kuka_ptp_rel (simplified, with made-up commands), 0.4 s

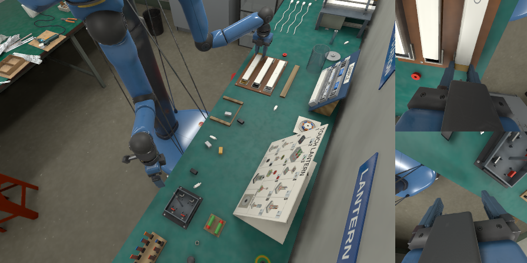R joints 48 -11 127 0 -113 -90, 268 -424 67, 3 -4 -100, 67 -74 5, 94. L joints 40 2 108 0 -109 -130, 355 450 31, 0 1 -100, -100 0 0, 32. Torso joints 599. Base. Camera 670 -611 908, -36 42 -83, 86 49 -12

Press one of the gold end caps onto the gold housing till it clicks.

L: PTP_REL {A1 0.17, A2 -0.21, A3 -0.15, A4 0.27, A5 0.63, A6 -0.09}
L: GRIP(47.4)
